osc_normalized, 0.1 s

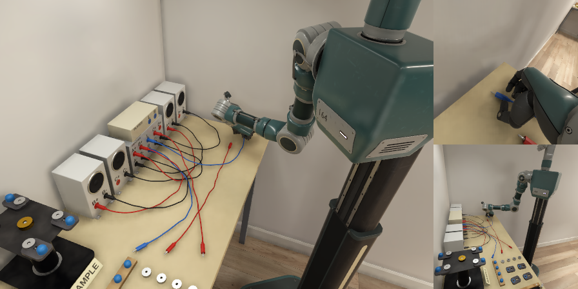R 57 -578 18, -11 -38 -92, -96 28 0, 10, tips 17 29 106, 18 65 108, 6 43 74, -10 40 66, -21 39 60. Base. Camera 475 440 776, -22 -77 -60, -97 25 4

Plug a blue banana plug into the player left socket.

[0.000, 0.000, 0.000, 0.000, 0.000, 0.000, 0.79, 0.000, 0.000, 0.000, 0.000, 0.000, 0.000, 0.000, 0.000, 0.000, 0.000, 0.000, 0.000, 0.000, 0.000, 0.000, 0.000, 0.000, 0.000]
